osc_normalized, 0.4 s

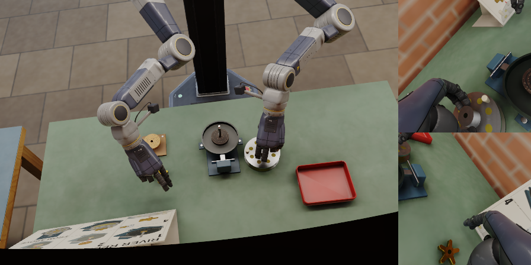R 637 -179 56, 0 0 -100, 83 56 0, 96, tips 15 -12 123, 24 104 125, 6 106 125, -10 40 66, -22 40 59. L 586 147 54, 0 0 -100, -97 26 0, 35, tips 15 -22 124, 24 -73 126, 6 -72 125, -10 -42 56, -22 -42 51. Base. Camera 1065 21 1023, -50 -6 -87, 4 99 -9

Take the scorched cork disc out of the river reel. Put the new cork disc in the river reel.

[-0.048, -0.010, 0.004, 0.000, 0.002, -0.028, -0.73, 0.000, 0.095, 0.004, -0.002, -0.075, 0.006, 0.002, -0.061, 0.001, 0.000, 0.000, 0.000, 0.000, 0.000, 0.000, -0.001, 0.003, 0.052, 0.000, 0.000, 0.000, 0.23, 0.000, 0.006, 0.000, 0.000, 0.000, 0.000, 0.000, -0.006, 0.000, 0.001, 0.002, 0.046, 0.000, 0.004, 0.022, 0.000, 0.000, 0.000]
